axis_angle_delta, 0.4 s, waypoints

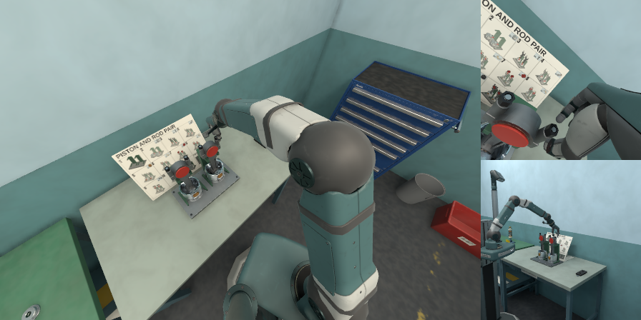R 406 525 313, 4 -2 -100, 51 86 0, 17, tips 15 24 124, 16 70 125, 6 43 74. Base. Head 26 55. Camera 5 205 841, 51 25 -82, 44 -90 0

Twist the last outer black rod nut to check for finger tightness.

position: 0.8 -5.6 2.7; rotation: 0.00 -0.01 -1.00 3.9; gripper: 6.1; thumb: 0.0 -3.0 0.0; index: -0.1 2.9 0.0; middle: 0.0 0.0 0.0
